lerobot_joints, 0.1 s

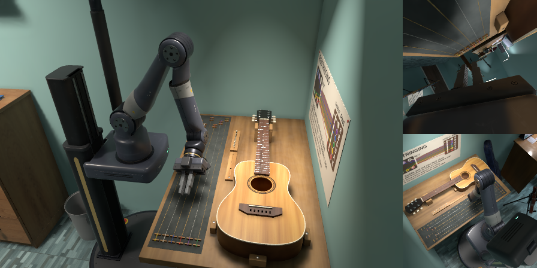R joints 5 44 122 -85 65 -2, 334 -226 85, -5 -90 -43, 96 -15 21, 13. Torso joints 527. Base. Camera 569 -975 816, -18 82 -54, 98 19 -4
{"j1.pos": 5.3, "j2.pos": 43.8, "j3.pos": 121.7, "j4.pos": -85.3, "j5.pos": 64.6, "j6.pos": -2.3, "grip.pos": 12, "t1.pos": 527.1, "forward.pos": 0.0, "left.pos": 0.0, "turn_left.pos": 0.0}

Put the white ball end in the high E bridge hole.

{"j1.pos": 15.5, "j2.pos": 44.7, "j3.pos": 124.6, "j4.pos": -98.4, "j5.pos": 61.4, "j6.pos": -6.8, "grip.pos": 12, "t1.pos": 527.1, "forward.pos": 0.0, "left.pos": 0.0, "turn_left.pos": 0.0}
